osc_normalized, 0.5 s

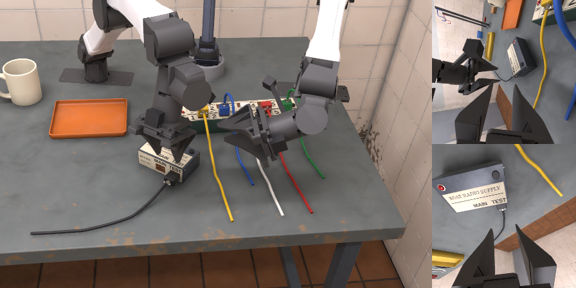R 466 -53 918, 30 -15 -94, 46 89 0, 45. L 417 60 946, 11 -92 -39, -8 38 -92, 40. Camera 1219 40 1598, -76 0 -65, -4 100 5

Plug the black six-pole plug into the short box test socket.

done
